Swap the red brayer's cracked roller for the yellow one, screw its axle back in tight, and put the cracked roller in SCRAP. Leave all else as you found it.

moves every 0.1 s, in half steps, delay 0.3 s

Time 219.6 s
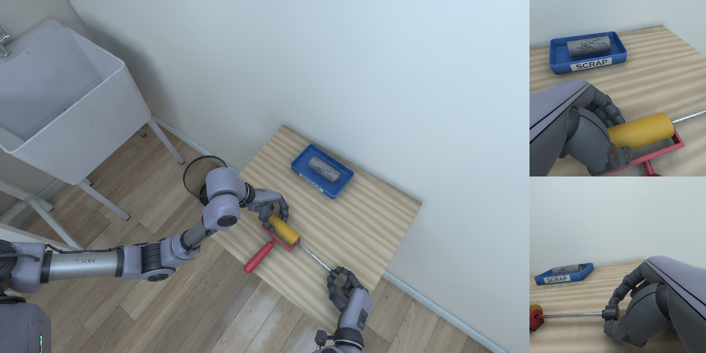C562 R533694277470561573578472556008t515530625i522562626m505544563r488543556l472540551e453680201 L495692313523582448435473429030t515475624i523430625m505429625r488457556l472460551e411694287

R494500506
R495500504
hold
hold
hold
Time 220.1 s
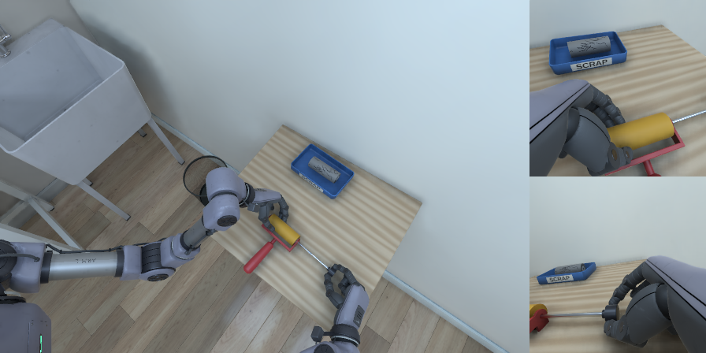C562 R532694278470561573578472556008t515530625i522562626m505544563r488543556l472540551e452681202 L495692313523582448435473429030t515475624i523430625m505429625r488457556l472460551e411694287

R490498509501500497500t503517495i499483494
R479500519503500497500t503518494
R465502530505500496500i499482493
R459502536506500494500
R456500539508500493500
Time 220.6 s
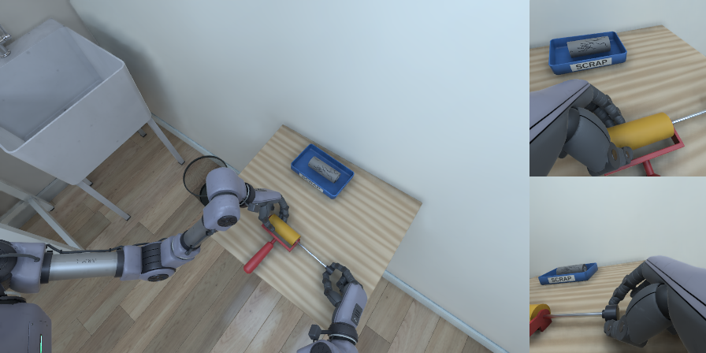C562 R530694280470561573577470556008t514530625i522562625m505544563r488543556l472540551e451682203 L495692313523582448435473429030t515475624i523430625m505429625r488457556l472460551e411694287

R456500539508500493500
R456500539508500493500
R459502536506500494500
R469500529505500494500
R481500519
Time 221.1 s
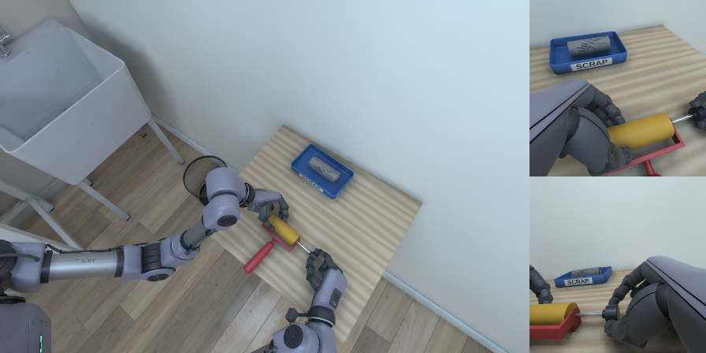C562 R519694291474557578576462553008t514530624i522561625m505544563r488543556l472540551e440692210 L495692313523582448435473429030t515475624i523430625m505429625r488457556l472460551e411694287

R489500512
R494500506497500503500
R497500505484500516500
R500498506468498531500
R502498508460498538500
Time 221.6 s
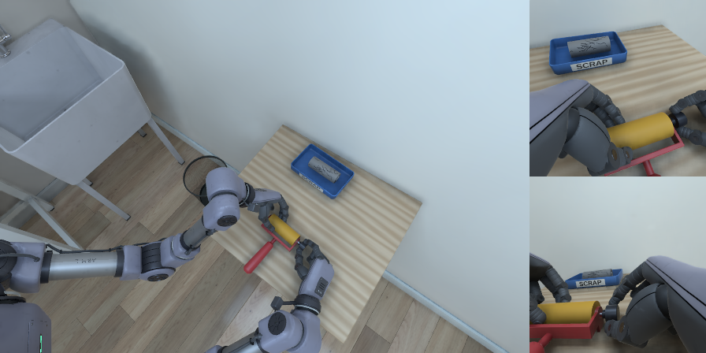C562 R514694295475557578575460553008t514530624i522561625m505544563r488543556l472540551e435694213 L495692313523582448435473429030t515475624i523430625m505429625r488457556l472460551e411694287

R504498507456500539500
R504500505455500537500
R506500505457500537500
R508500500469500527500
R510500493480500517500
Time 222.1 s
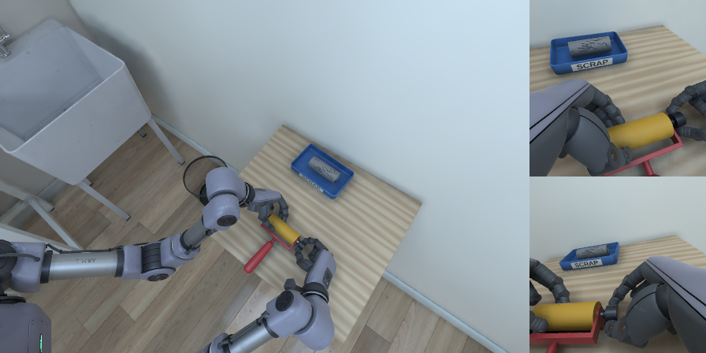C562 R513694296454569557580504559008t514530624i522561625m505544563r488543556l472540551e444676219 L495692313523582448435473429030t515475624i523430625m505429625r488457556l472460551e411695287

R508500491490500507500
hold
hold
hold
R502500499t502514496i499487495 L499498504t502478493i499511497m500511496
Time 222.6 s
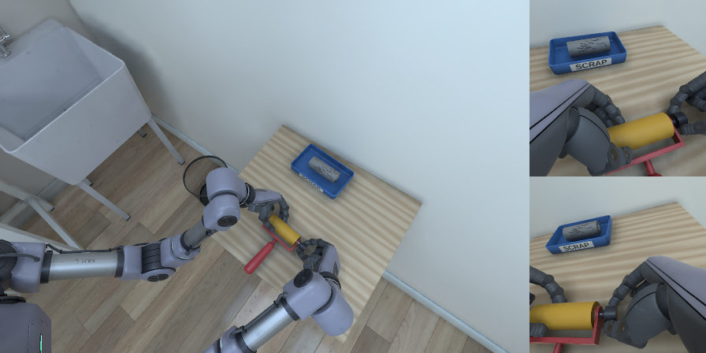C562 R514694295444569545578526557008t514530624i522561625m505544563r488543556l472540551e451658220 L495692313523582448435473429030t515475624i523430625m505429625r488457556l472460551e411694286

R500500500t501505499i500496499 L502498506t501492498i500504499m500504499
Rt500499500i500501500 Lt500501500i500499500m500499500
hold
Rt500499500 Li500499500m500499500
Ri500501500 Lt500500499i500499500m500499500
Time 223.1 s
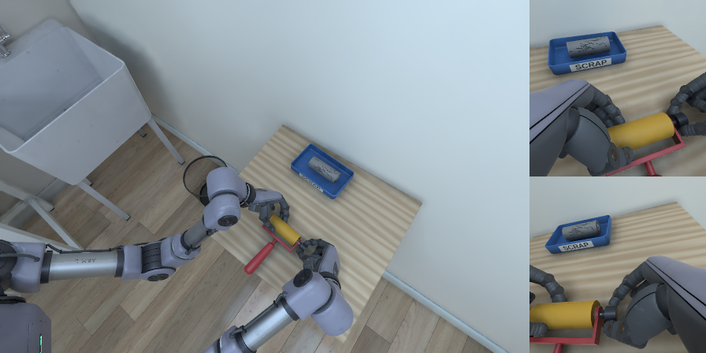C562 R514694295444570545578526557009t514529624i522562625m505544563r488543556l472540551e451658220 L496692313523582448435473429031t515476624i523430625m505429625r488457556l472460551e411694287

Rt500497500i500503500 L501494502t500502500i500497500m500497500
R502498499t500495500i500506500m500499503r500499503l500499502 L503490503500502500500t500506500i500496500m500495500r500501503l500501502
R504490499502492493500t500497500i500504500m500499507r500498506l501498505 L504482505502504499500m500496500r500501505l500501504
R505478496503484482500m500498507r500497507l501497506 L503476503504508499500t500503500i500499500m500499500r500501505l500501504
R508468493504470467500t501501500m500500506r500499506l500498505 L504472499506516498500m500502500r500501506l500501505
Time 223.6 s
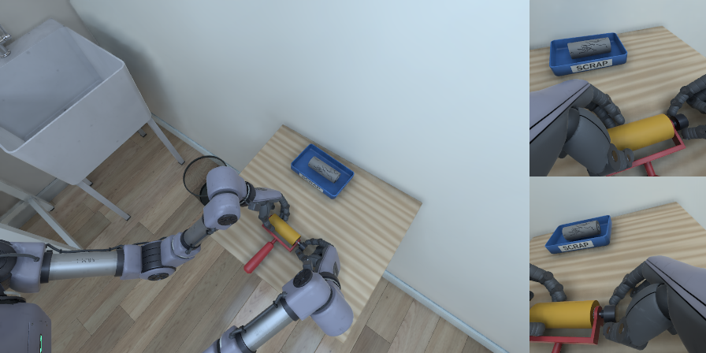C562 R514694295444570545578526557013t514526625i522565626m505544563r488543556l472540551e451658220 L496691313523582448435473429037t515478624i523427625m505425625r488457556l472460551e411694287

R508462491508456453500m500500505r500500504l500500504 L503468495507526496500t500498501i500501500m500502500r500502506l500502505
R508462491509448443500r500500503 L499470490511534494500t500496501i500503500m500504500
R503470491510444438500 L495472483512542492500t500492499i500504499m500504499r500500501
R500476492509442434500 L493476477514548491500t500499500i500501500m500501500r500500501
R498480492509444434500 L492480475516552491500t500497499i500501500m500502500
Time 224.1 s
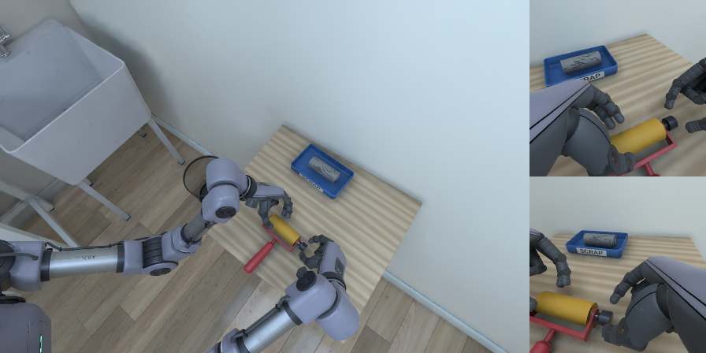C562 R517687293458584534561499579016t515524625i522568626m505543573r489540565l473538559e452656219 L496684313516585449422479441040t515481625i523426625m505425625r489460565l473463559e414689290

R496486495508446432500 L492486475517552488500t501489498i500505500m500505499r500500498l500499498
R497494497510448432500 L490490476517550486500t500500501i500499500m500501500r500499500l500499500
R495500497509450430500 L488496474516548484500t500504501i500499501r500500501l500500501
R494504495509450430500 L488498474518548484500i500498500
R497506497509450428500 L490500474517548482500
